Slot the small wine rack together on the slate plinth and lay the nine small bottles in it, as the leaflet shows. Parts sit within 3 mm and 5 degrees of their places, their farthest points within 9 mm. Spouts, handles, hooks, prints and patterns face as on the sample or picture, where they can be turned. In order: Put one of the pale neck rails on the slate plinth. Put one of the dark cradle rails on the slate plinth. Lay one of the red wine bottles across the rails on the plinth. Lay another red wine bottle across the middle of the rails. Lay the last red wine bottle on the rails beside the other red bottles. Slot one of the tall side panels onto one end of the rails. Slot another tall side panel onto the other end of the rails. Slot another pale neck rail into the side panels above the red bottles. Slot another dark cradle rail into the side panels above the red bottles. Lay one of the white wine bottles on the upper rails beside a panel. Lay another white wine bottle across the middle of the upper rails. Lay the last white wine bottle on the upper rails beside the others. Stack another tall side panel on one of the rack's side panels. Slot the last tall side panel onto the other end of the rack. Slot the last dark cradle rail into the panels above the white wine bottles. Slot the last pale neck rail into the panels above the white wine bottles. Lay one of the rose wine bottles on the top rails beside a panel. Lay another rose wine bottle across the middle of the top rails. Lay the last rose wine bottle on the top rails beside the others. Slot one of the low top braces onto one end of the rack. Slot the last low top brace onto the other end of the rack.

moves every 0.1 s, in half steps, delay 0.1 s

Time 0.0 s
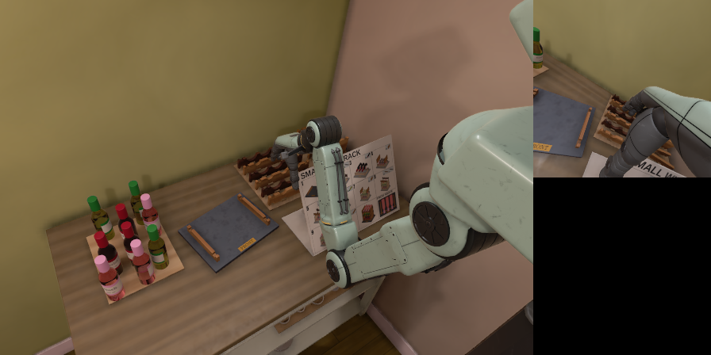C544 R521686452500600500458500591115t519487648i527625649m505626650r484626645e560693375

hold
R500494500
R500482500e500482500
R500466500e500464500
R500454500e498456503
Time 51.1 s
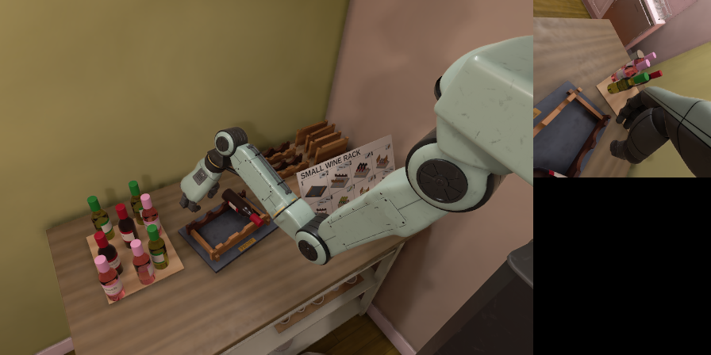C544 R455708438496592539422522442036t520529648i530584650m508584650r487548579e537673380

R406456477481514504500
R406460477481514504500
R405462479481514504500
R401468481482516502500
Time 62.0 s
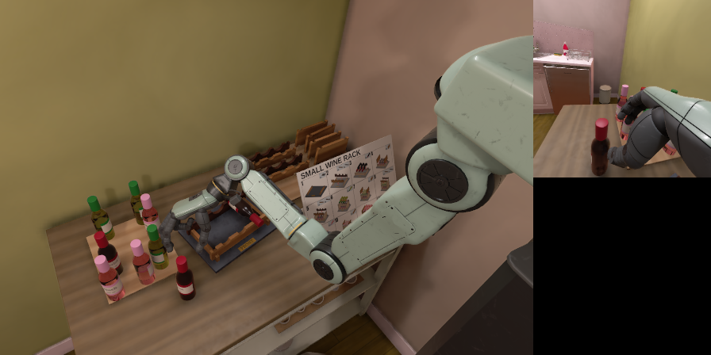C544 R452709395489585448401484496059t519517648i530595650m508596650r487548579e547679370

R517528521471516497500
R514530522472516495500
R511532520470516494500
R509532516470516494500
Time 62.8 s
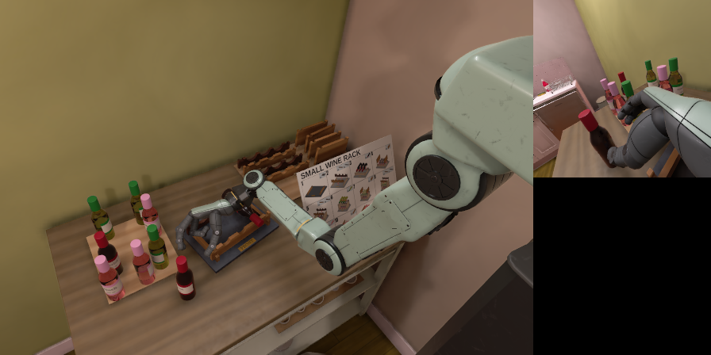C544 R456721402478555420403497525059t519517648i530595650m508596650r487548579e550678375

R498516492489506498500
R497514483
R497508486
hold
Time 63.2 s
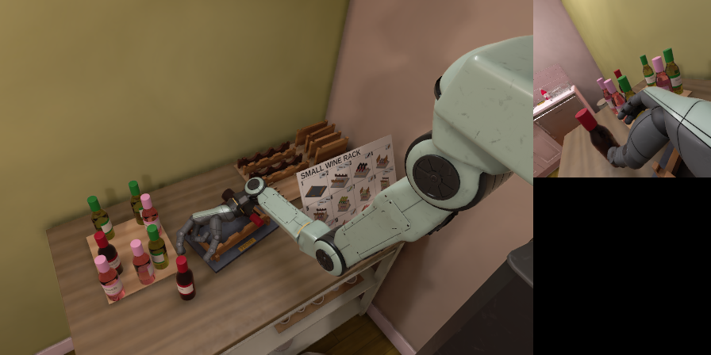C544 R456724399475550417404500528059t519517648i530595650m508596650r487548579e550679375

hold
hold
hold
R496508485
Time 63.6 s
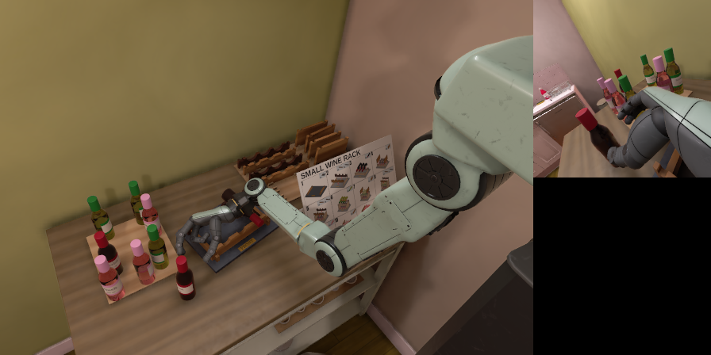C544 R456724399475550417404500528059t519517648i530595650m508596650r487548579e550679375

R491516470
R489520463
R489522463
R490524462
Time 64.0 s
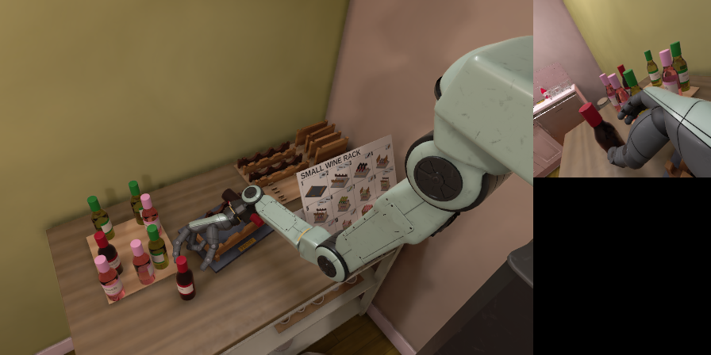C544 R454728393476550417404500528059t519517648i530595650m508596650r487548579e551680372

R489522463
R491518467
R494514477
R496508488
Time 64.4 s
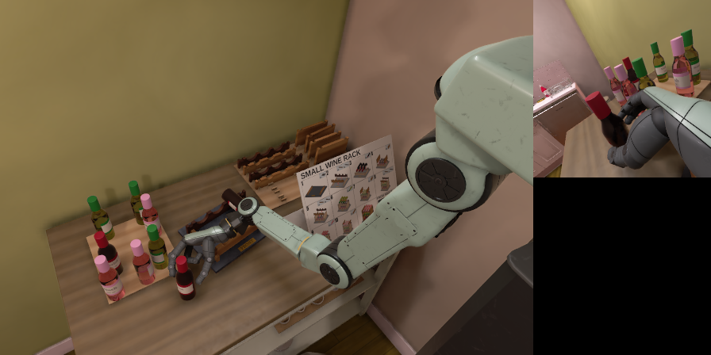C544 R452732385476550417404500528059t519517648i530595650m508596650r487548579e552680368

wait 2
Rt500503500i500498500m500498500
Rt500506500i500495500m500495500
Rt500510500i500491500m500492500
Rt500511500i500490500m500490500
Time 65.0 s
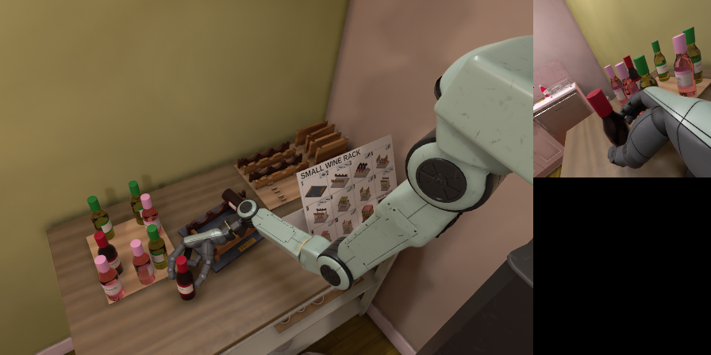C544 R451733385475550417404500528055t519520648i530593650m508594650r487548579e552681368

Rt500510500i500489500m500489500
Rt500498500i500499500m501500500
Rt501511497i499495498m500496498r500500499
Rt502525493i499489497m500491496r500500496
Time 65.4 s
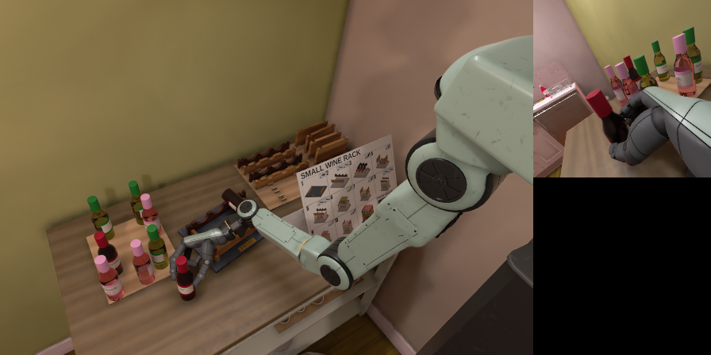C544 R451733385475550417404500528042t519524649i531585651m508586651r487548579e552681368

R500498500t503534490i498484496m499486495
R500488500r500500496
R500476500t504533491i498482496m499484495r500500497
R500466500r500500497
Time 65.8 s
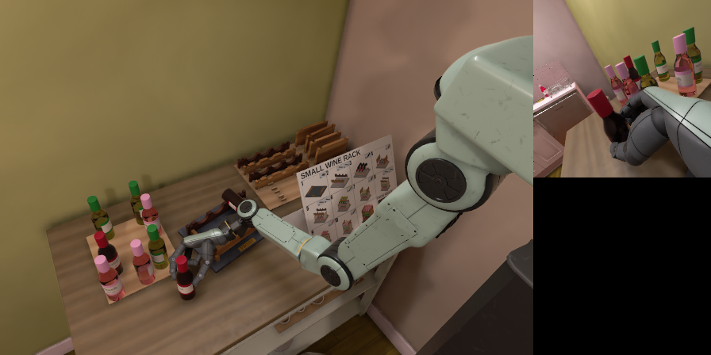C544 R451732384475550417404500528040t518527648i530585650m508587649r487548575e552681367

R502462501r500501497
R502468501t505533490r500501497
R502478501
R500488500r500501497
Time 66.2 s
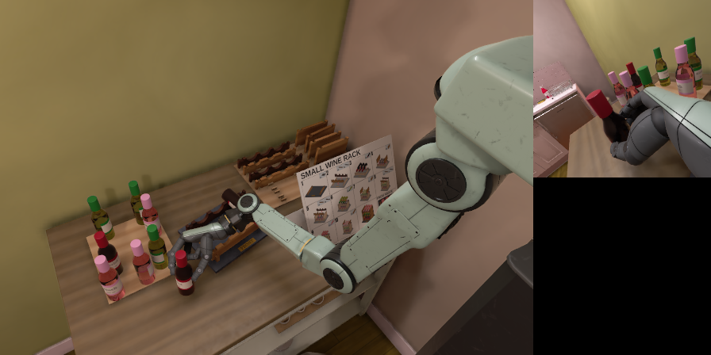C544 R451725385475550417404500528040t518527648i530585650m507586649r487549571e553681366

hold
hold
Rt506533490r500502498
hold
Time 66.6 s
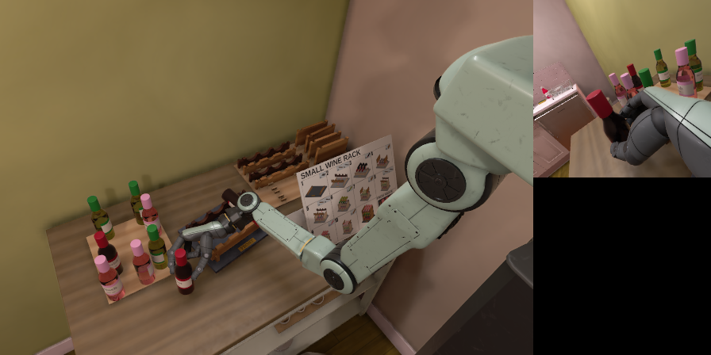C544 R451724384475550417404500528040t518527648i530585650m507586650r487550569e554681365

hold
R501490503503498499500
R501480506507494500500
R501478513516490501500
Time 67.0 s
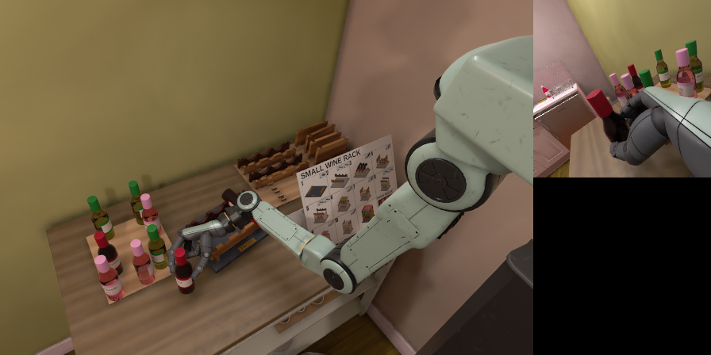C544 R451723385477551418404500527040t519527648i530585650m507586649r487552567e554681366

R502480518523484501500
R503482524529482500500
R502482528530480501500
R504484529529480500500
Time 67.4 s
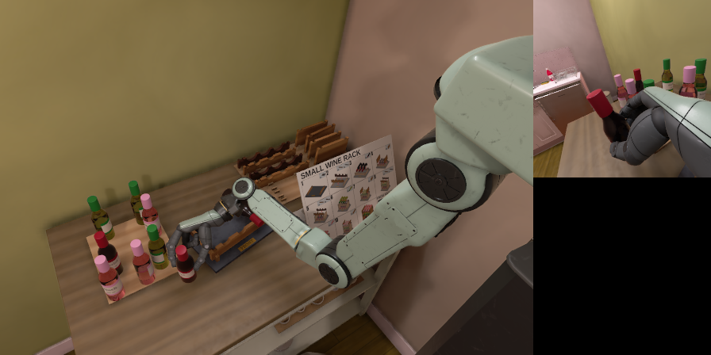C544 R452720390486566427401495515040t519527648i530585650m507586649r487552567e551680368

R506486531530480499500
R506488533532480500500
R506490533532480500500
R508490534530480499500
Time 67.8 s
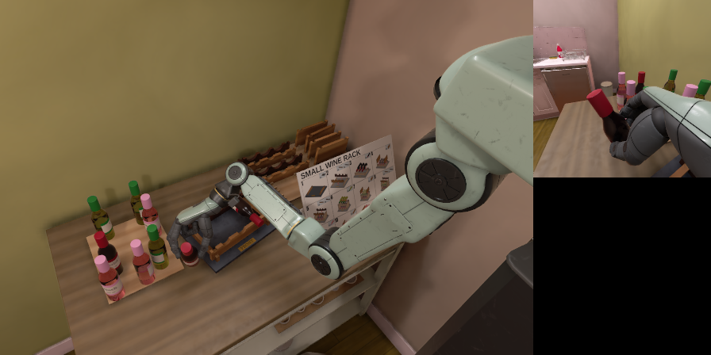C544 R454718398496582443400493498040t519527648i530585650m507586650r487552567e547678373

R509490533530480499500
R512490532530480499500
R515492532530480499500
R515494532531480497500
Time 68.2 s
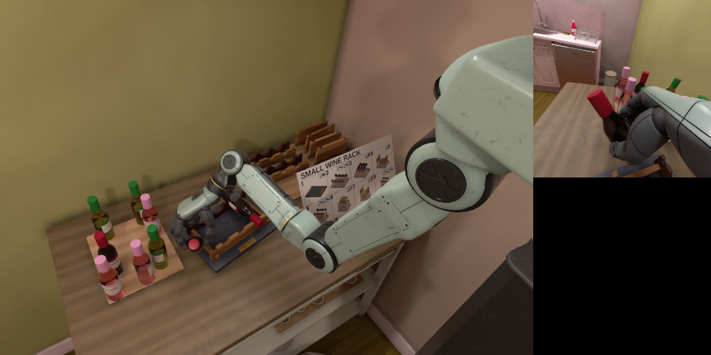C544 R457717406504593464402497481040t520527648i530585650m507586650r487552567e543677376

R515494535531480497500
R518496534529480496500
R518496534529480496500
R519496532531480497500
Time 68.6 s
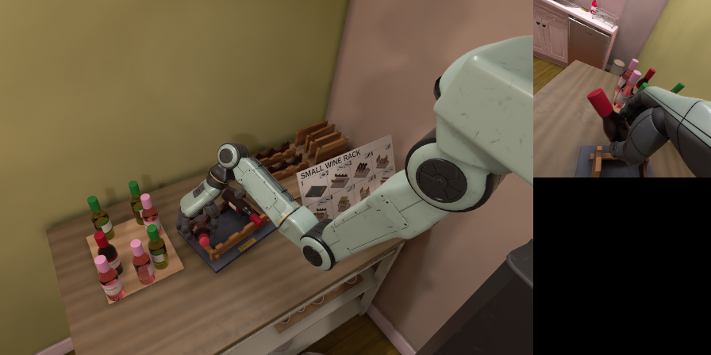C544 R460717415510599487406506467040t520527648i530585650m507586650r487552567e542676377

R519496532531480497500
R519498532529480496500
R519498532529480496500t502533490
R519500532531480494500
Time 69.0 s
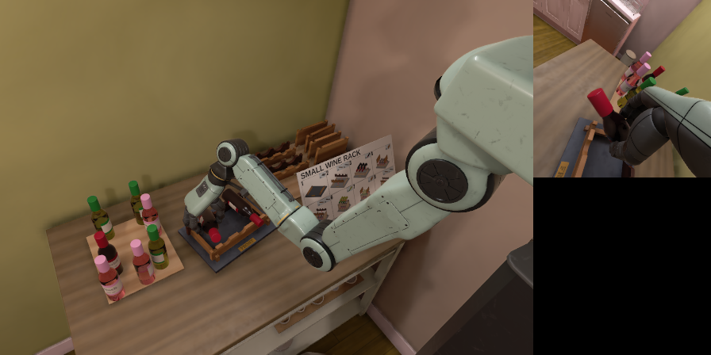C544 R465717423513598513412517455040t520527648i530585650m508586650r487552567e541676376

R520502535531480494500
R518502534529480496500
R519504532529480496500
R520506531531480494500
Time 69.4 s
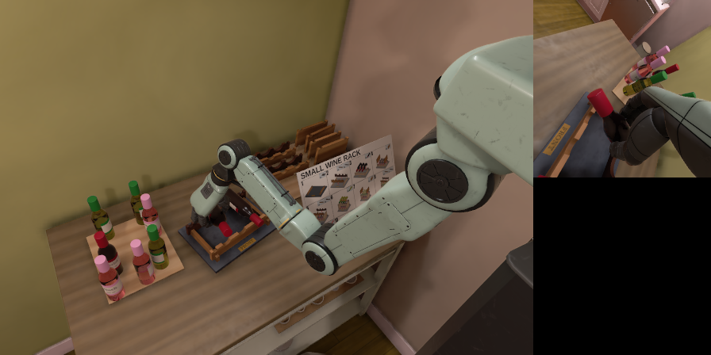C544 R469718432512592537421531447040t520527648i530585650m508586650r487552567e543677375

R519508532531480494500
R517510531531480494500
R517512528531480494500
R516514523528480495500
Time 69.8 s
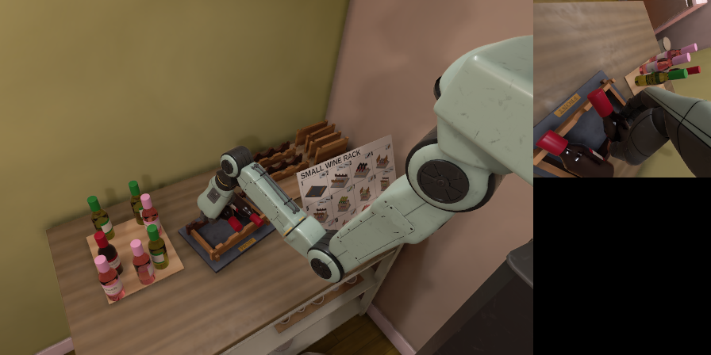C544 R473721441509581559432548445040t520527648i530585650m508586650r487552567e546679371

R513516516524482497500
R508524510517488497500
R504530505509494497500
R502532501
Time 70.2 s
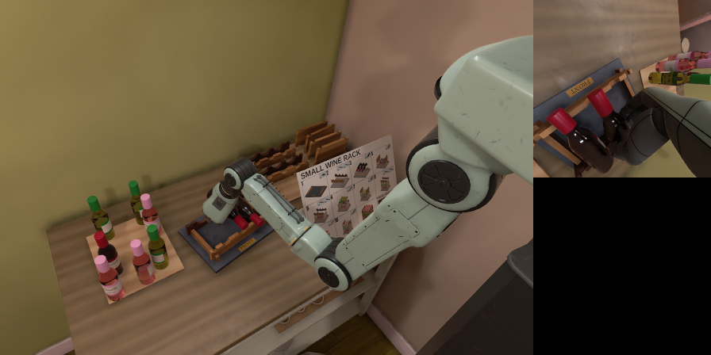C544 R475726445504570571440558446040t520527648i530585650m508586650r487552567e550680367

R501526498
R501512498
R501502498
hold
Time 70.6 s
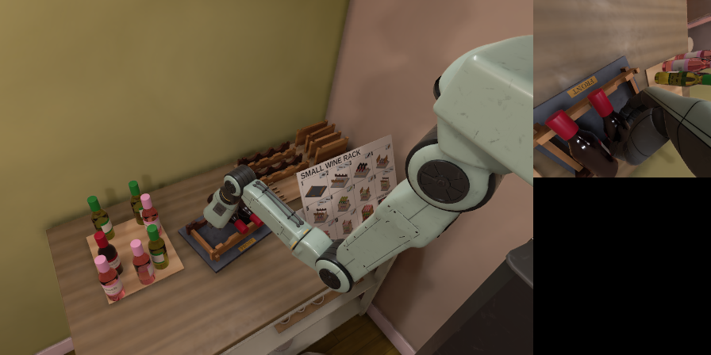C544 R475731445503570572440559446040t520527648i530585650m508586650r487552567e551681366

hold
R500506500502496501500
R500514500502494501500
R501516498
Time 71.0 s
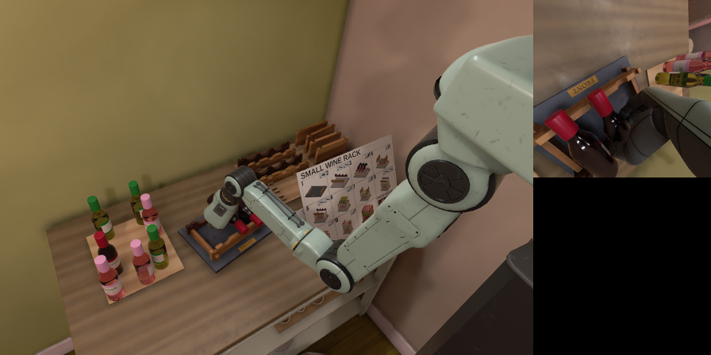C544 R475732445502569572441559445040t520527648i530585650m508586650r487552567e551681366

R501514498
R501510498
R501506498
R501504498
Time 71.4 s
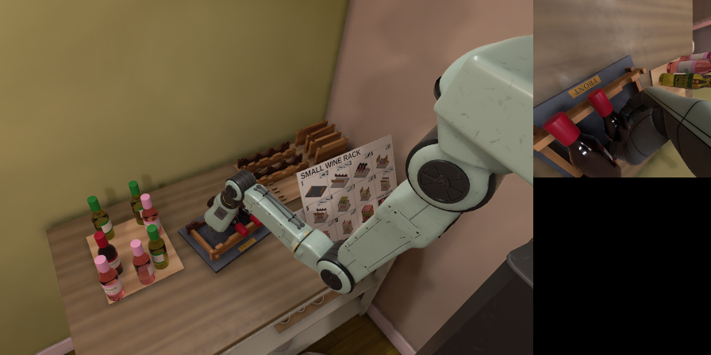C544 R475735445501569572441559445040t520527648i530585650m508586650r487552567e551681365

R501504498
hold
R501500498
hold
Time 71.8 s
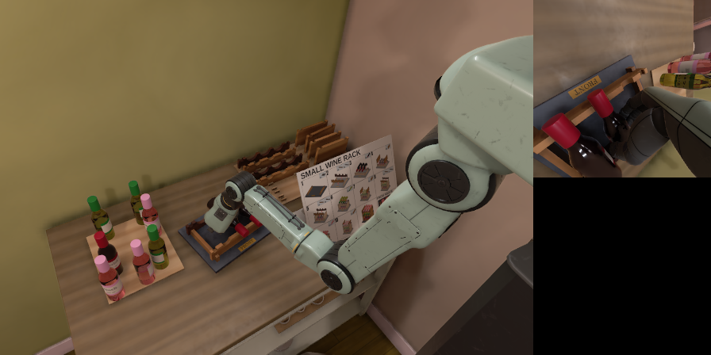C544 R475736445501569572441559444040t519527648i530585650m508586650r487552567e552681365

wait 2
R500500500t501517496i499491498m500492498
Rt501500500i500499500m500499500
Rt500499500i500501500m500501500
hold
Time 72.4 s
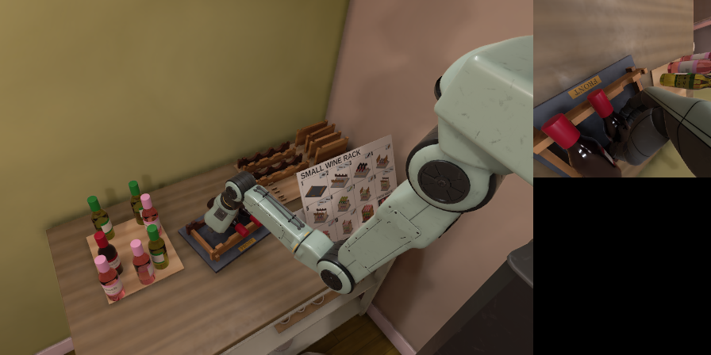C544 R475736445501569572441559444042t519525649i530586650m508587650r487552567e551681365

Rt500500499i500501500m500501500
Ri500501500m500501500
Rt500496500i500505500m500505500r500500501
Rt500493501i500507500m500507500r500498505
Rt500495501i500504500m500505500r500498506
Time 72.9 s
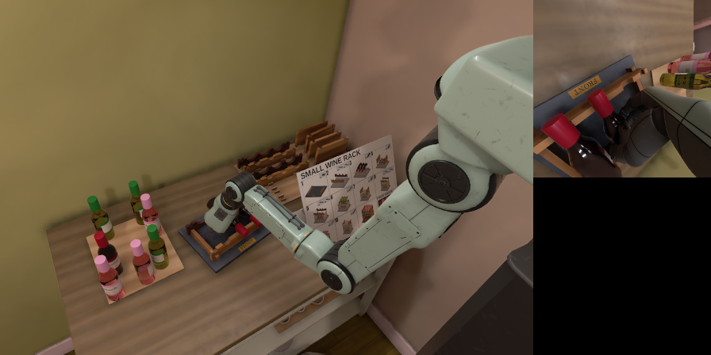C544 R475736445501569572441559445046t519524648i531589650m508589650r487552567e552681365

Rt501498501m500501500r500499506
Rt501501500r500499507
Rm500498500r500499506
R500492493r500499505
